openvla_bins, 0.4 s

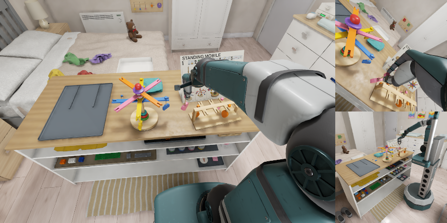R 84 -77 670, 0 62 78, -15 -77 62, 5, tips 16 31 125, 16 57 126, 7 44 68. Base. Head -6 50. Camera 1525, 0 -64 -77

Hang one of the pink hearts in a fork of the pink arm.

69 81 108 129 109 106 0 128 128 128 128 128 128 128 128 128 128 128 128 128 128
